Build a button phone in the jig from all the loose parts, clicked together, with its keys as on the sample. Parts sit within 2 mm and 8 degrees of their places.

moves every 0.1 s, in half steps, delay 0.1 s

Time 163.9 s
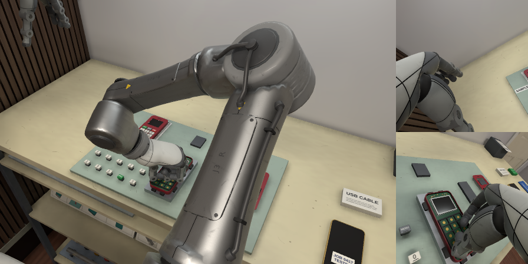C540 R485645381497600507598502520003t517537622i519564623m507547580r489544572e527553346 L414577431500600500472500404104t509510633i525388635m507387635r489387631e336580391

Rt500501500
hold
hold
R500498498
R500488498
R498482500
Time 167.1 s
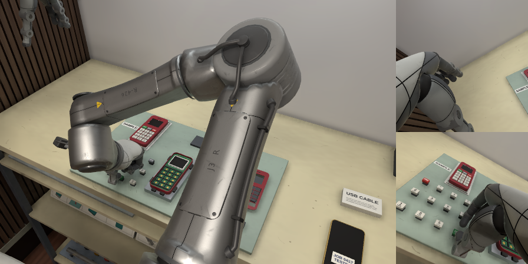C540 R456646385484599505545502589001t518538622i519564624m507547580r489544572e523552348 L414577431500600500472500404104t509510633i525388635m507387635r489387631e336580391

R497506497
R497504497
R499502496
hold
hold
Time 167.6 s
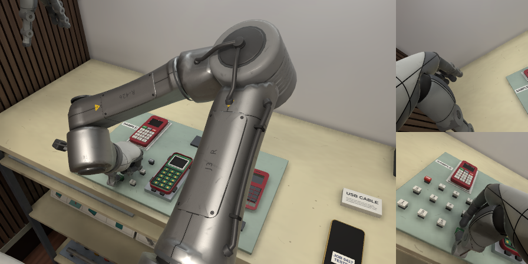C540 R455648384484599505545503589001t518538622i519564624m507547580r489544572e522553349 L414577431500600500472500404104t509510633i525388635m507387635r489387631e336580391

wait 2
R500500498t500502500i500498500
Rt501505500i501495500
hold
R502498498t501505500i501495500
Rt500502499i500498499r500500499
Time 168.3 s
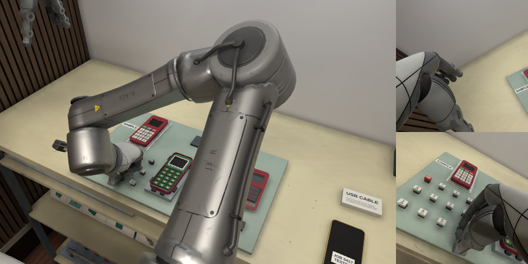C540 R455648384484599505545502589000t518541623i519561624m507547580r489544572e522554349 L414577431500600500472500404104t509510633i525388635m507387635r489387631e336580391

Rt500504498i500496498m500500497r500500497
Ri500496497
Rt501506498i501495498m500500496r500500497
Rm500500497r500500497
Rm500500497r500500497
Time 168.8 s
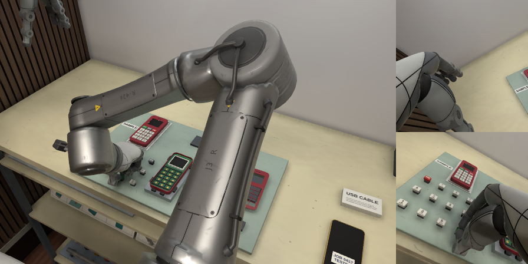C540 R455648385484598505545503589000t518541623i519561624m507547577r489544569e522554349 L414577431500600500472500404104t509510633i525388635m507387635r489387631e336580391

Rm500500497r500500497
hold
R500494498m500500497r500501498
R500490498
R500488498
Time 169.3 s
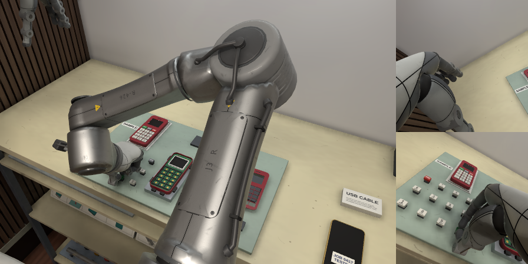C540 R455648385484598505545503589000t518541623i519561625m507547573r489544565e522553349 L414577431500600500472500404104t509510633i525388635m507387635r489387631e336580391

R500490498
hold
R501496496
hold
hold
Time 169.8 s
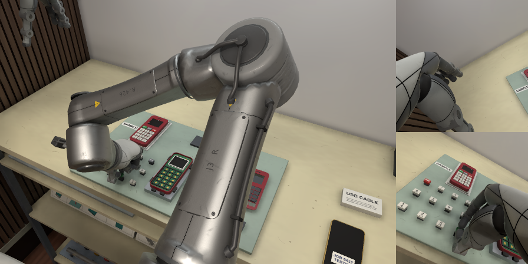C540 R455646385484599505545502589000t518541623i519561625m507547571r489545564e522552348 L414577431500600500472500404104t509510633i525388635m507387635r489387631e336580391

R511484498
R520470501
R529478500
R534492502
R542500503502502498500
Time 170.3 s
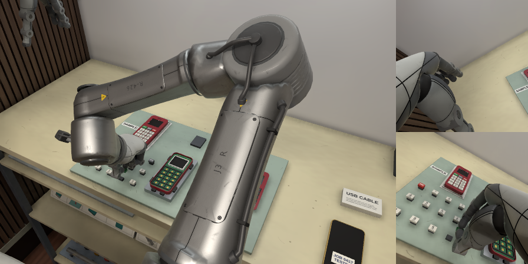C540 R459642385484598506545502589000t518541623i519561625m507547571r489545564e527550345 L414577431500600500472500404104t509510633i525388635m507387635r489387631e336580391

R550500505502504498500
R554500506502504498500
R558502507502504498500e538502476
R556500507500504498500
R552498506500504498500
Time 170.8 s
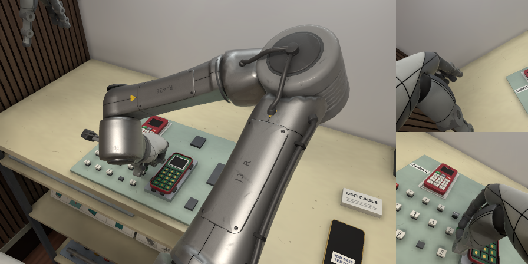C540 R472643387485599508547500588000t518541623i519561625m507547571r489545564e537551339 L414577431500600500472500404104t509510633i525388635m507387635r489387631e336580391

R544496504502504498500
R536498502502504498500
R522500501
R513504499
R506506499i501494497r500501500
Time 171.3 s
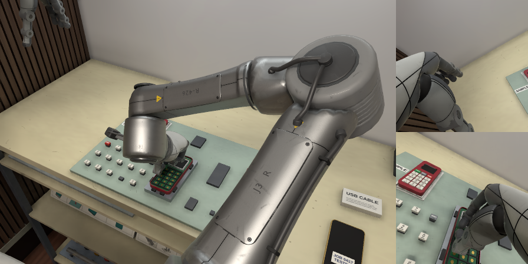C540 R483643389486599509550499587000t518541623i519561625m507547571r489545564e545552333 L414577431500600500472500404104t509510633i525388635m507387635r489387631e336580391

R504504499
R502502498
hold
hold
hold
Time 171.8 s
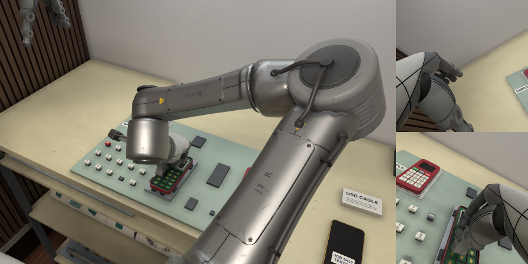C540 R484644389486599509550499587000t518541623i520561625m507547571r489546564e546553333 L414577431500600500472500404104t509510633i525388635m507387635r489387631e336580391

hold
R500498498502506502500
R498500498503512505500
R498500498503510503500
hold
hold
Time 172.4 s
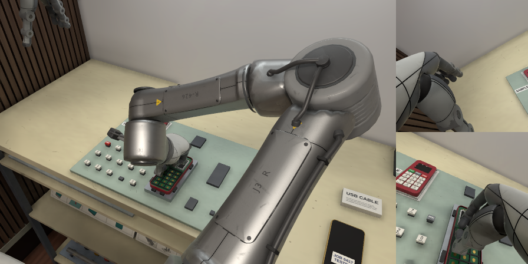C540 R484644389485598512555499583000t518541623i520561625m507547571r489546564e545553334 L414577431500600500472500404104t509510633i525388635m507387635r489387631e336580391

hold
R503500497502502500500
R505502497503502503500
R503502497502502502500
hold
hold
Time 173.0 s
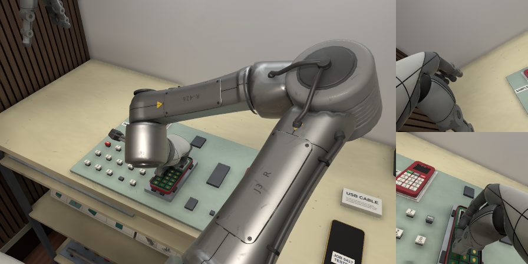C540 R484644389484598513556498583000t518541623i520561625m507547571r489546564e545553334 L414577431500600500472500404104t509510633i525388635m507387635r489387631e336580391

hold
R500500498
hold
hold
hold
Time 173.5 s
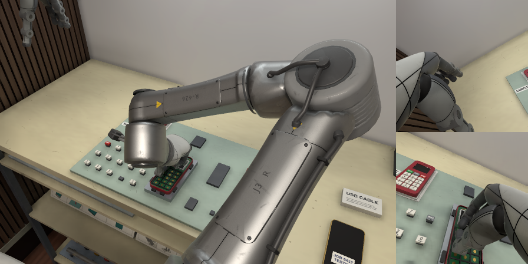C540 R484645389484598513556498583000t518541623i520561625m507547571r489546564e545554335 L414577431500600500472500404104t509510633i525388635m507387635r489387631e336580391

Rt501504499i500495498
Rt500501499i500498499
Rt500499500i500501500
hold
Rt500499500i500502500
